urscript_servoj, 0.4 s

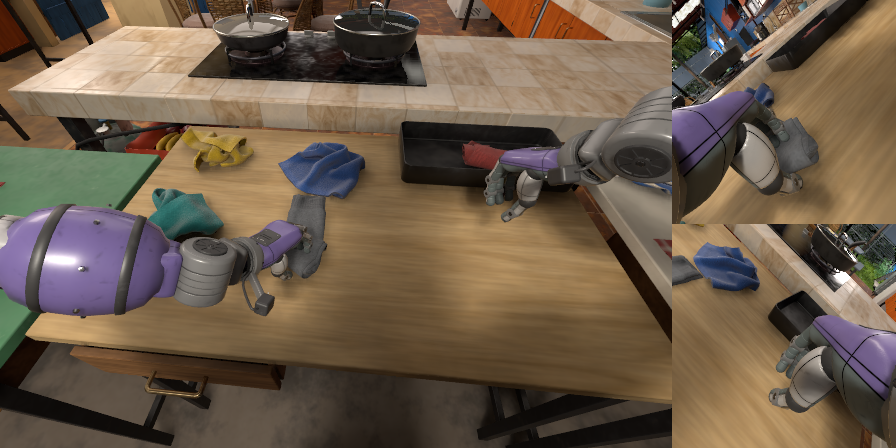R joints 114 73 -95 115 -116 53 -141, 516 -277 953, 0 0 -100, 98 20 0, 22, tips 15 28 124, 21 65 125, 4 65 125, -13 66 122. L joints 106 47 -120 116 -1 -40 93, 495 79 823, 23 -14 -96, -83 48 -27, 46, tips 15 -16 124, 21 -77 125, 4 -77 125, -12 -78 122. Torso joints 426. Base. Head 0 49. Camera 166 0 1305, 66 0 -75, 0 -100 0
servoj([1.9899, 1.2689, -1.6578, 1.9992, -2.0278, 0.9272, -2.4610]) # right
rq_move(196) # right
set_thumb([0.015, 0.028, 0.124]) # right
set_index([0.021, 0.065, 0.125]) # right
set_middle([0.004, 0.065, 0.125]) # right
set_ring([-0.013, 0.066, 0.122]) # right
servoj([1.8574, 0.8161, -2.0942, 2.0233, -0.0130, -0.7001, 1.6277]) # left
rq_move(134) # left
set_thumb([0.015, -0.016, 0.124]) # left
set_index([0.021, -0.077, 0.125]) # left
set_middle([0.004, -0.077, 0.125]) # left
set_ring([-0.012, -0.078, 0.122]) # left
set_torso([0.426])
set_base([0.000, 0.000, 0.0000])
set_head([0.0014, 0.8496])

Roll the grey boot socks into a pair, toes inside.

rq_move(195) # right
set_index([0.021, 0.066, 0.125]) # right
set_middle([0.004, 0.066, 0.125]) # right
servoj([1.9000, 0.7879, -2.1225, 2.0098, 0.0808, -0.6967, 1.5909]) # left
set_thumb([0.015, -0.016, 0.125]) # left
set_ring([-0.013, -0.078, 0.122]) # left
set_base([0.000, 0.000, -0.0001])
set_head([0.0024, 0.8491])
